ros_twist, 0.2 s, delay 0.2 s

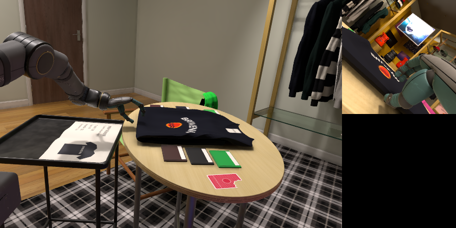R 596 -283 840, 4 -64 -76, 6 -76 64, 38, tips 13 14 104, 18 65 105, 3 65 105. Camera -277 -382 1145, 95 -3 -31, 0 -100 8

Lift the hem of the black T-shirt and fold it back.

twist: {linear: {x: -0.004, y: -0.001, z: -0.022}, angular: {x: 0.00, y: 0.00, z: 0.00}}
gripper: {position: 0.038}
thumb: {thumb_x: 0.000, thumb_y: 0.000, thumb_z: 0.000}
index: {index_x: 0.000, index_y: 0.000, index_z: 0.000}
middle: {middle_x: 0.000, middle_y: 0.000, middle_z: 0.000}
